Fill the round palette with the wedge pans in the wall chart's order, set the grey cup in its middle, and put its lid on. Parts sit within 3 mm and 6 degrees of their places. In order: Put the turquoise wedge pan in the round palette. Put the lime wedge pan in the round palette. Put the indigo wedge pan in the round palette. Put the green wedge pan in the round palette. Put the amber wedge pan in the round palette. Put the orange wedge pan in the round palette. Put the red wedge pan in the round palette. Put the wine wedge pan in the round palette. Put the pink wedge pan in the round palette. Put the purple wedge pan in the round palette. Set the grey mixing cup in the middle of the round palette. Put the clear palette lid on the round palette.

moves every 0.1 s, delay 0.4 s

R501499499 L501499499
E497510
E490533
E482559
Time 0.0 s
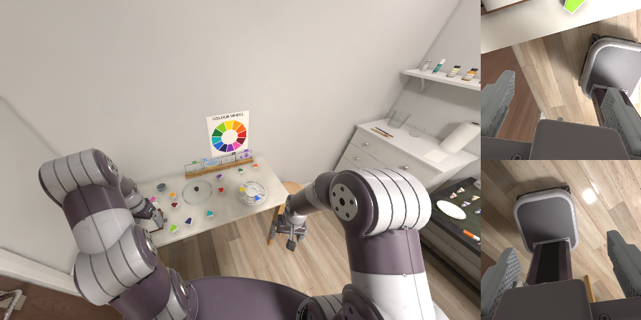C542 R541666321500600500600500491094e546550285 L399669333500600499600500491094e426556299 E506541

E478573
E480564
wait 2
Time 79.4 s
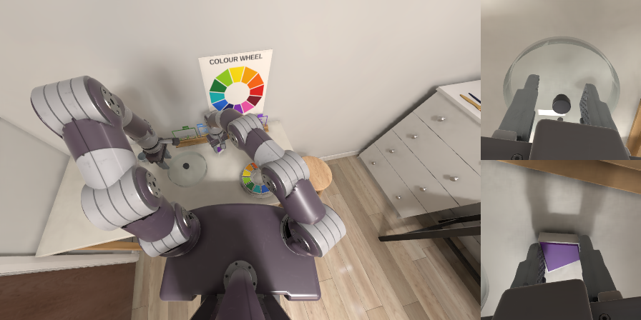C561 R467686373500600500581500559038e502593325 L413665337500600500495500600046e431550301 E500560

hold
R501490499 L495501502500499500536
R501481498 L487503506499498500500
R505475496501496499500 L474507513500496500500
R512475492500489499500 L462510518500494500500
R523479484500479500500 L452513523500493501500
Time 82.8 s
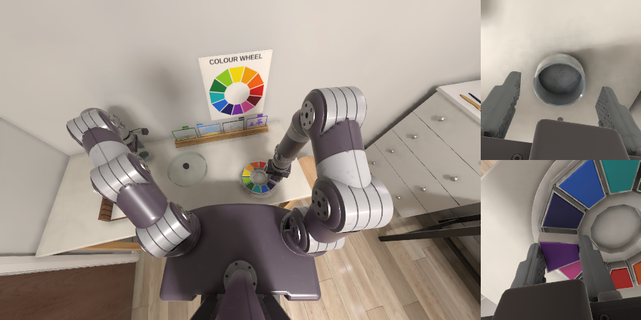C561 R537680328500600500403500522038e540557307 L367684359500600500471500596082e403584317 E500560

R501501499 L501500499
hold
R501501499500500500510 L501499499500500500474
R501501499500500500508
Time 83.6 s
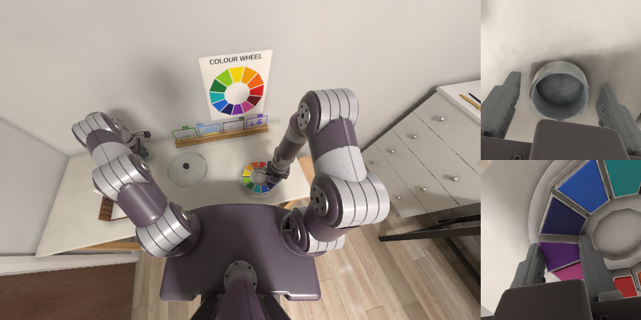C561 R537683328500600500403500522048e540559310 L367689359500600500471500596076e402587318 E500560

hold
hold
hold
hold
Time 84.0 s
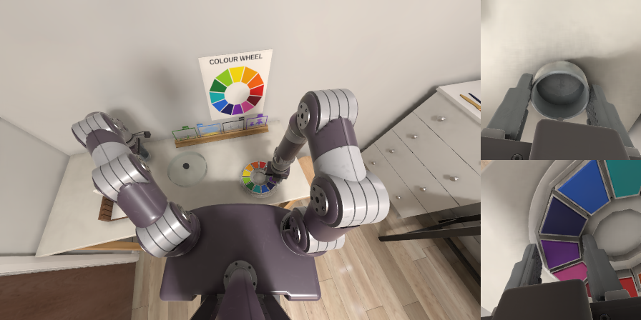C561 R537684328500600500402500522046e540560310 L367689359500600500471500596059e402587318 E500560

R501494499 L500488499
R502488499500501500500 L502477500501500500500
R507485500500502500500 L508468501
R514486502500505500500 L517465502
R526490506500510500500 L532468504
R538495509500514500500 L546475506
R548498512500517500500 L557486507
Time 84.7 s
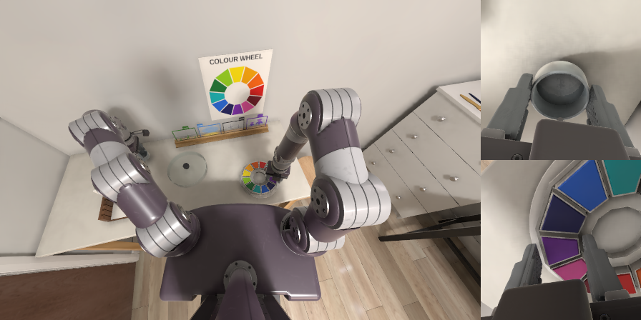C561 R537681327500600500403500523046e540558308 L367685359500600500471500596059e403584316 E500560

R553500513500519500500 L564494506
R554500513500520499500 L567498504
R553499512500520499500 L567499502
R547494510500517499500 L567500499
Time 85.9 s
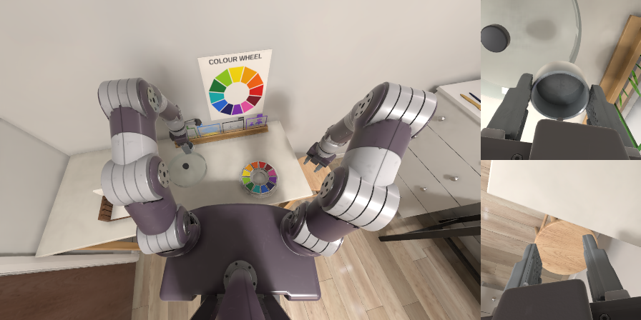C561 R580667340499600500430499572046e564553304 L433670362499600500471499596059e441560317 E500560

L561499480
L560500477
L558500476
L557500475
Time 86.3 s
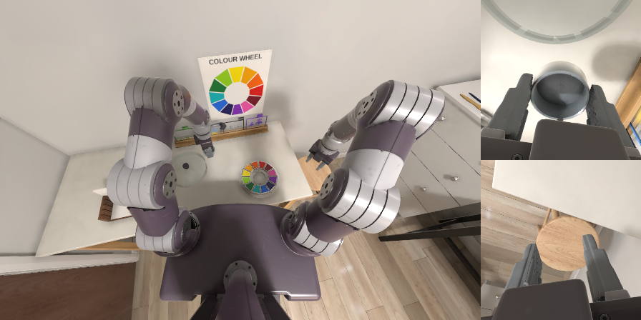C561 R581665340500600500431500573046e564552303 L461671357499600500471499596059e456557314 E500560

L556501474
L554505472
L550510472499500498500
L543513474
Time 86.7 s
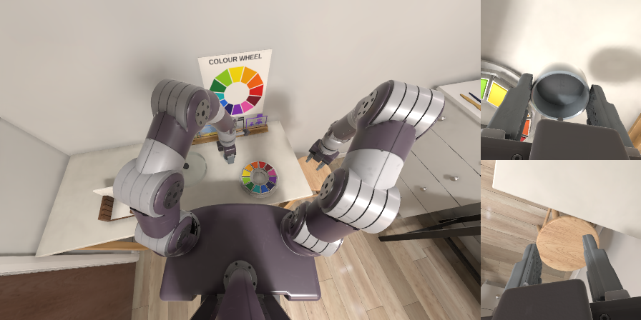C561 R581665340500600500431500572046e564552303 L486671349498600501471499596059e470557310 E500560

L535514478
L524513485
L513510490
L505505495
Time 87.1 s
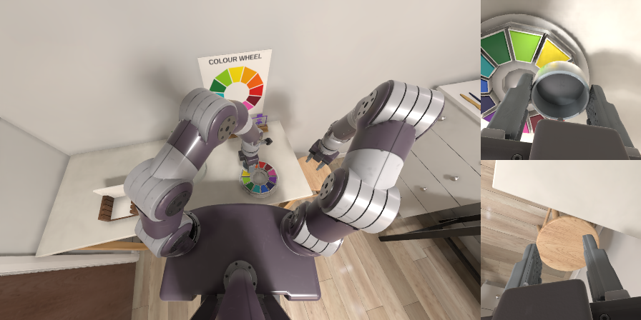C561 R581665340500600500431500572046e564552303 L508673338499600500471499596059e483559305 E500560

hold
L500499499
hold
hold
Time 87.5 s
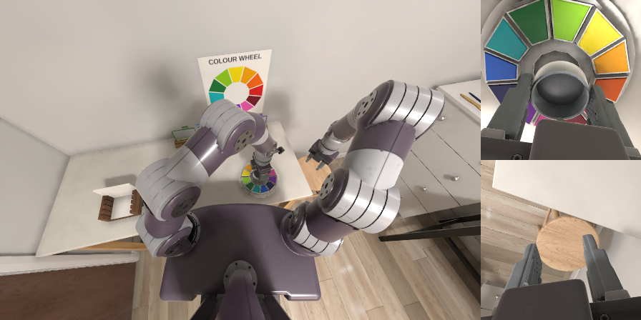C561 R581665340500600500431500572046e563552303 L519679331500600500471500596059e491563303 E500560

hold
hold
R498499499 L498499500
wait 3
R499499499 L499502498
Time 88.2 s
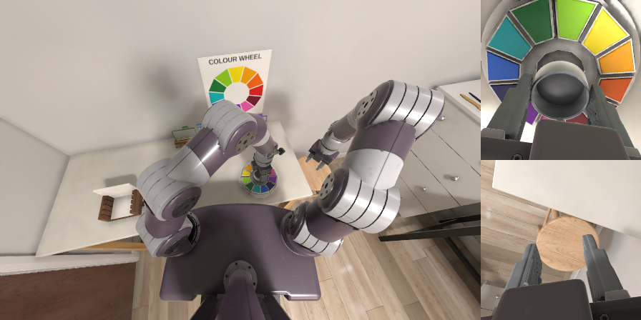C561 R581665340500600500431500572046e564552303 L520679331500600500471500596059e491564303 E500560

L499506497
L499509497
L499510498
L499510499
L500509499
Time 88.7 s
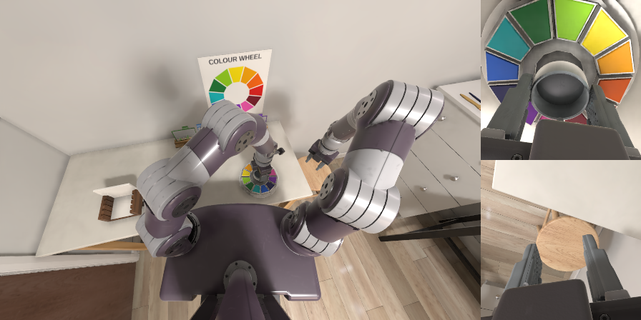C561 R581665340500600500431500572046e563552303 L520679331500600500471500596059e491564303 E500560

L499508499
L499506499501500500510
L499503499501500500506
hold
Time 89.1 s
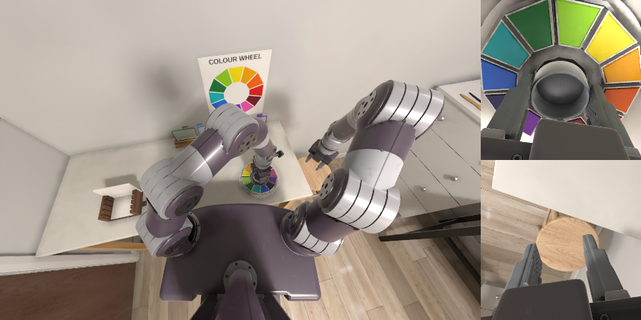C561 R580665340500600500431500572046e563552303 L520684330500600500471500596059e493567304 E500560

hold
hold
hold
hold
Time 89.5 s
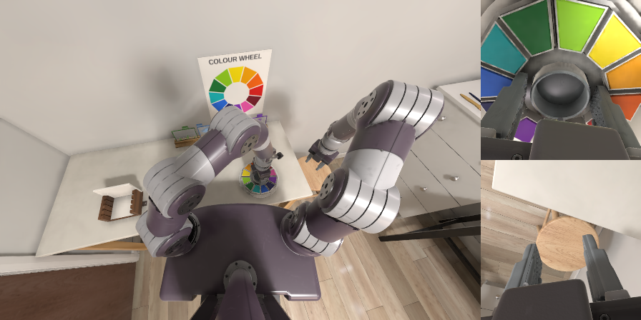C561 R580665340500600500431500572046e563552303 L520687330500600500471499596069e494569305 E500560

hold
L499491499
L498482499
L493475500
L484474501499500500500
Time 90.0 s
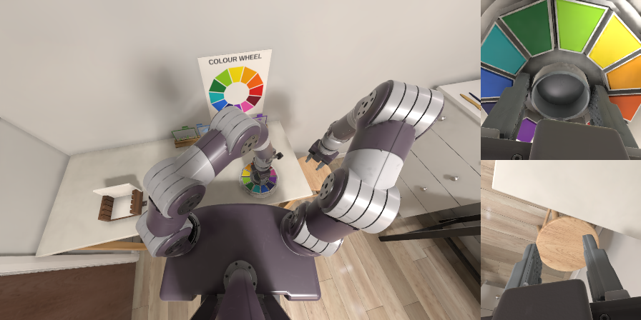C561 R580665340500600500431500572046e563552303 L520687330500600501471499596065e494569305 E500560

L470479504
L456486506
L446493507
L440498507
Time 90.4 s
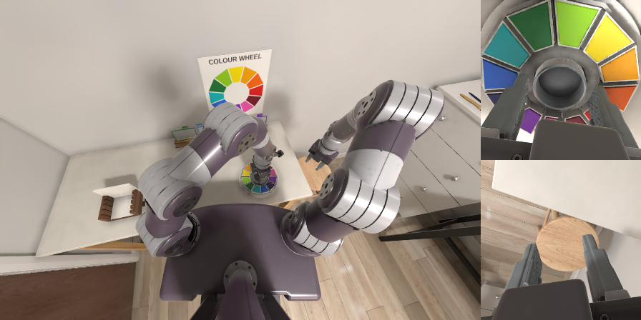C561 R580665340500600500431500572046e563552303 L518681330500600501471499596065e491564303 E500560

L437500507
L437500507
L437500507
L436500507
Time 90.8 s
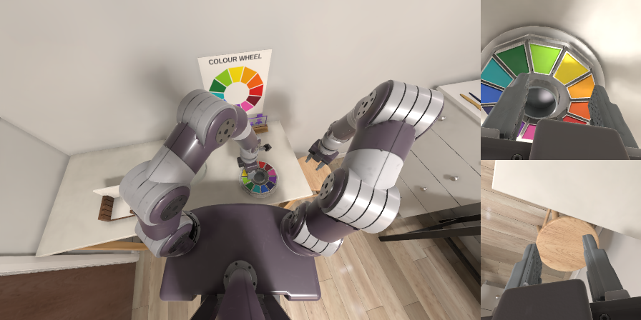C561 R580665340500600500431500572046e563552303 L502674333501600500471500596065e480557303 E500560

L436500508
L437500508
L437500508501500502500
L438499507
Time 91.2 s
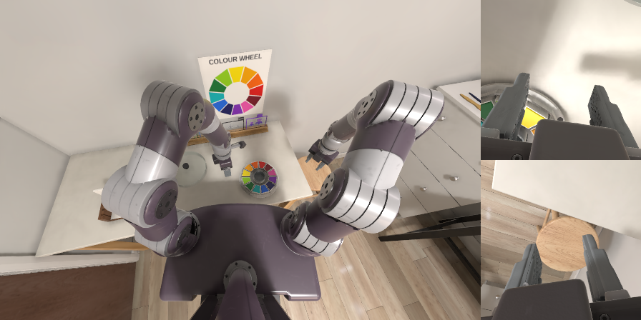C561 R581665340500600500431500572046e564552303 L476674336501600500471501596065e465554306 E500560

L445498506
L455497505
L468497504
L481497501
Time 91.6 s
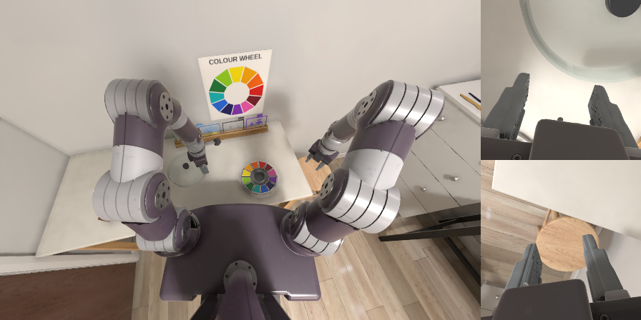C561 R581665340500600500431500572046e564552303 L450674339501600500471501596065e450554308 E500560

L491498500
hold
hold
hold
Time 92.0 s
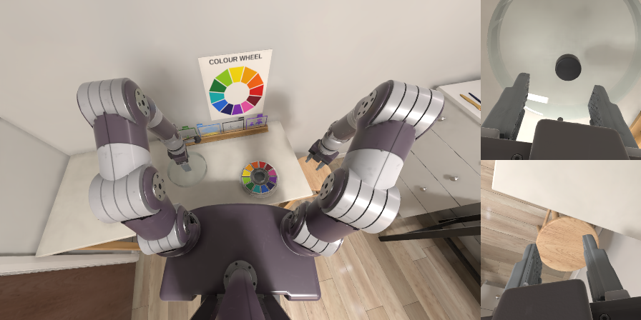C561 R581665340500600500431500572046e564552303 L432673341501600500471500596065e439554308 E500560

hold
L498505500
L496512500
L497516499
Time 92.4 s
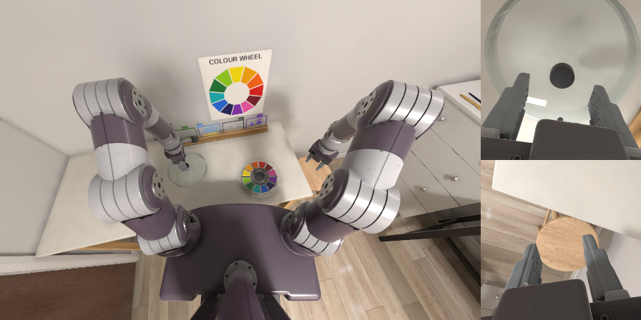C561 R581665340500600500431500572046e564552303 L429673341500600500471500596065e438554308 E500560

L498517499
L499514499
L500510499
L500505499
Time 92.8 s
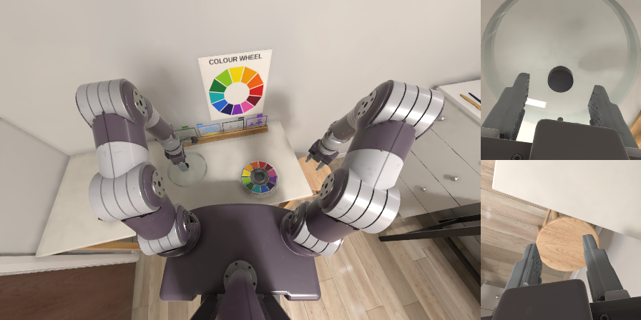C561 R581665340500600500431500572046e564552303 L429675341500600500471500596065e437556309 E500560

hold
hold
L500499499500500500460
L500499499500500500460
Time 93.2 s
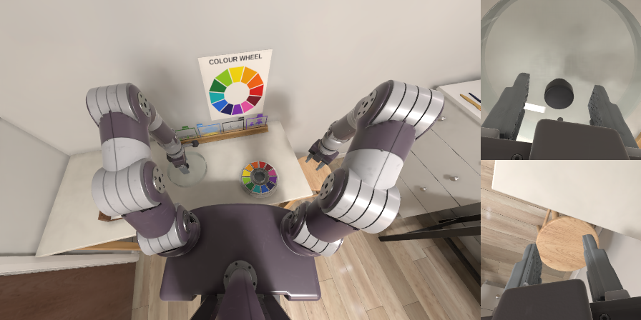C561 R581665340500600500431500572046e564552303 L428682341500600500471500596065e436560313 E500560

L500499499500500500473
hold
hold
hold
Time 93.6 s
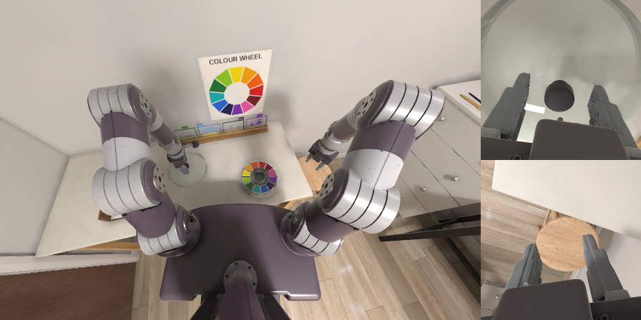C561 R581665340500600500431500572046e564552303 L428682341500600500471500596050e436561313 E500560

L500489499500500500490
L501478499
L507469498
L515466497
L529470495
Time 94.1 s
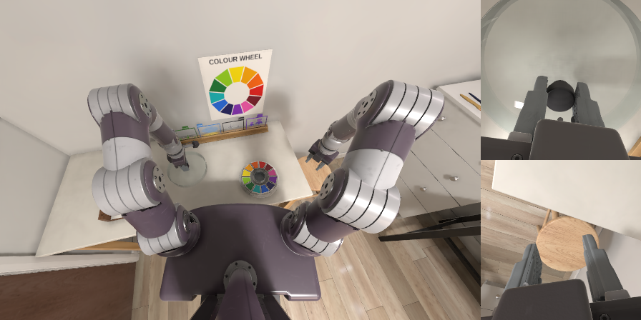C561 R581665340500600500431500572046e564552303 L428682341500600500471500596029e436561313 E500560

L543477494
L554487493
L561494491
L563498490
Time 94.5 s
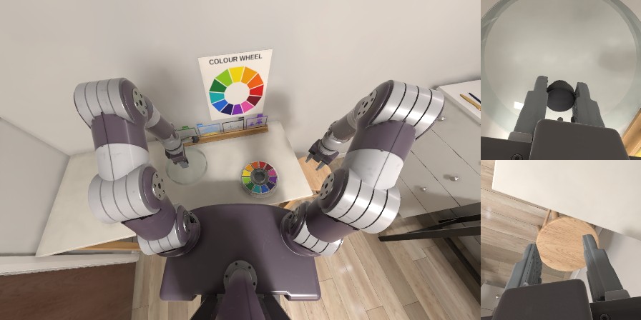C561 R581665340500600500431500572046e564552303 L431671341500600500471500596029e440553306 E500560

L563499491
L563500491
L563500490500500498500
L563499490
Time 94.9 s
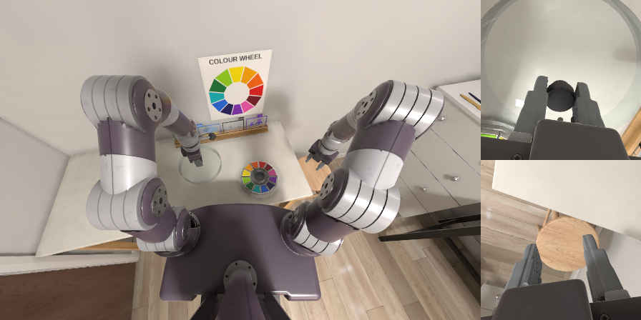C561 R581665340500600500431500572046e564552303 L452665338499600500471499596029e452548301 E500560

L563499491
L563503491
L561507491
L554511492
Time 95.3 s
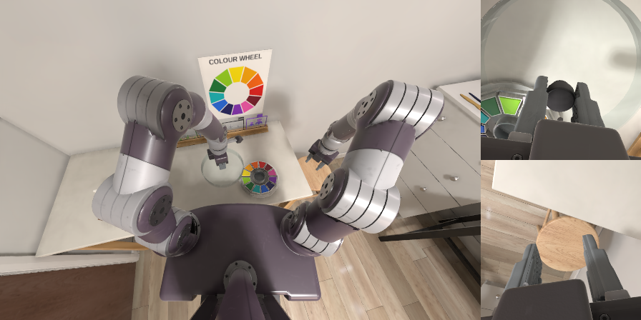C561 R581665340500600500431500572046e564552303 L479665335499600500471499596029e465549300 E500560

L544512493
L530510494
L518507496
L508504498
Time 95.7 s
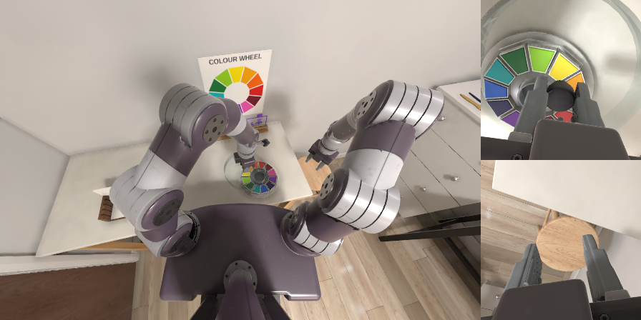C561 R581665340500600500431500572046e564552303 L505666332499600500471499596029e479553299 E500560

hold
hold
hold
L501501499
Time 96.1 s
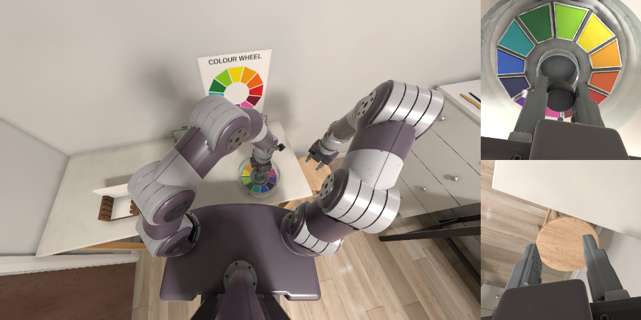C561 R580665340500600500431500572046e563552303 L518671331499600500471500596029e488558300 E500560

L502504499
L501506499
L499508499
L499509499
L499509499
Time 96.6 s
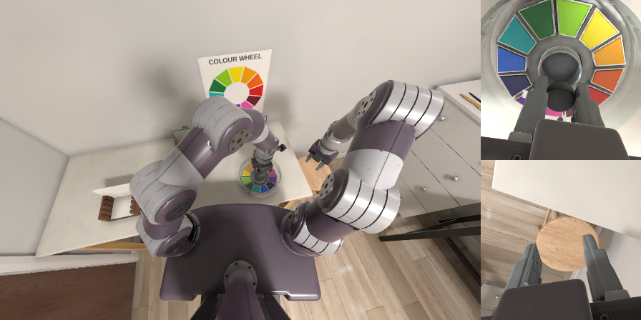C561 R580665340500600500431500572046e563552303 L520672330500600500471500596029e489559300 E500560

L499508499
L499507499
L499506499
L499505499500500499515
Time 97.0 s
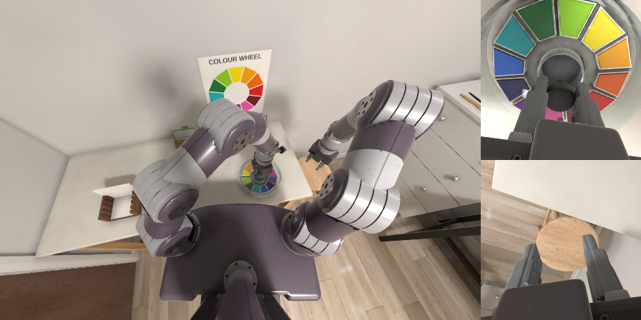C561 R580665340500600500431500572046e563552303 L520676330500600500471500596029e490561302 E500560

hold
L499500499500500500500
hold
hold
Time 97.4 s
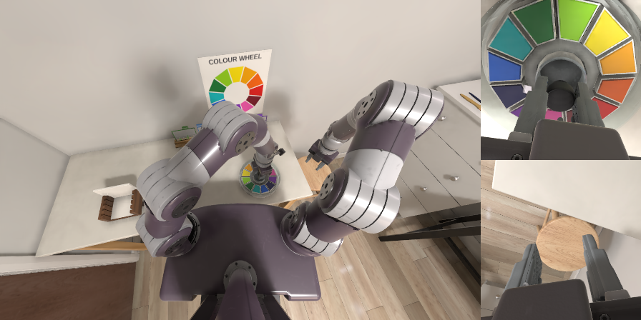C561 R580665340500600500431500572046e563552303 L520679330500600500471500596029e492564303 E500560

hold
L494437494
L486385486
L474409474
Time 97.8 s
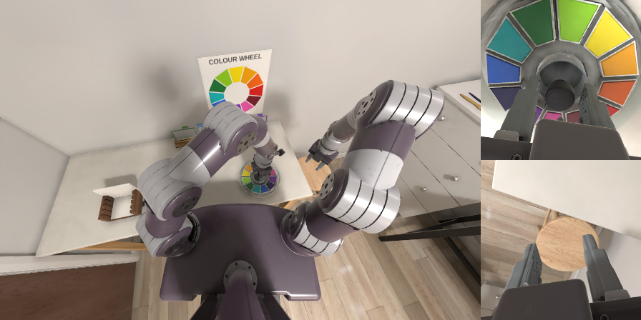C561 R580665340500600500431500572046e563552303 L520680330500600500471500596044e492564303 E500560

L467467468
L474496476
L483500485
L492500492
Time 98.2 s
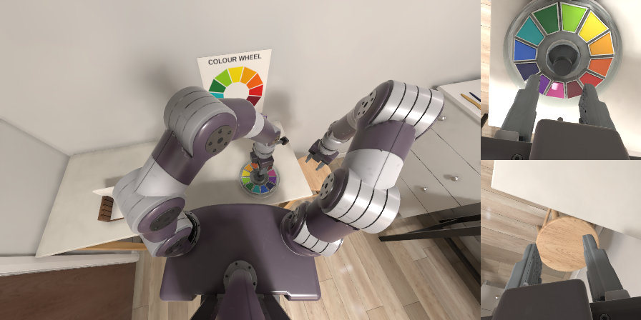C561 R580665340500600500431500572046e563552303 L517651327501600501471499596044e482549293 E500560

hold
hold
hold
hold
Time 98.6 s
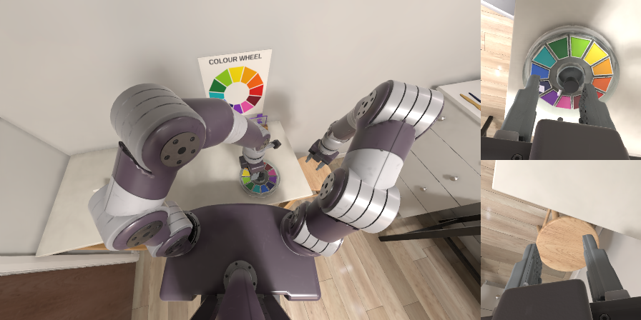C561 R581665340500600500431500572046e564552303 L508648318500600501471500596044e472541283 E500560

hold
hold
hold
hold
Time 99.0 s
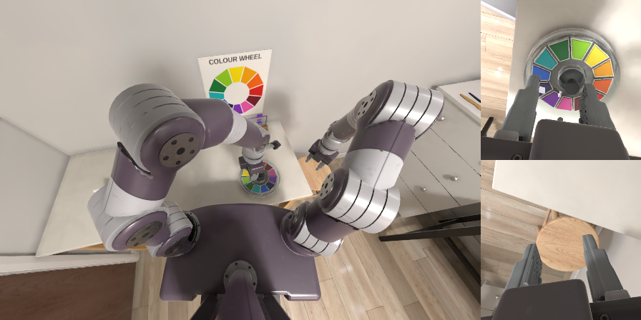C561 R581665340500600500431500572046e564552303 L507648318500600500471500596044e472541283 E500560

hold
hold
hold
hold
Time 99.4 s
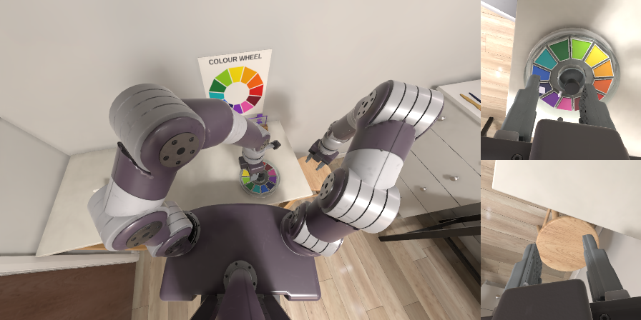C561 R581665340500600500431500572046e564552303 L507648318500600500471500596044e472541283 E500560

done
